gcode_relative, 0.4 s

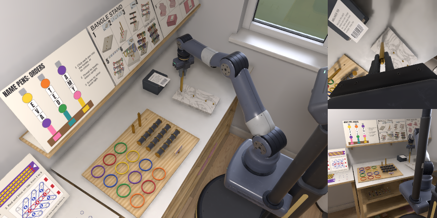R 624 -233 969, 1 0 -100, -46 -89 0, 15. Base. Camera 90 815 2078, 34 -54 -77, -85 -53 0

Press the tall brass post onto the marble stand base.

G91 G1 X0.6 Y-3.7 Z-11.7 A0.0 B0.0 C0.0 S0.0
